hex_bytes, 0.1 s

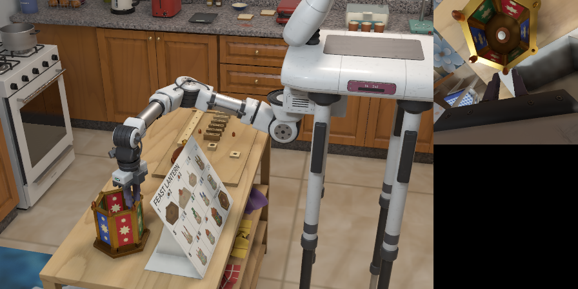R -278 982 1399, -1 100 0, 54 0 84, 26. Base. Camera 1181, -1 49 87, 100 2 0

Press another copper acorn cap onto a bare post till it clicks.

83F8B376D800800800B9A800800800
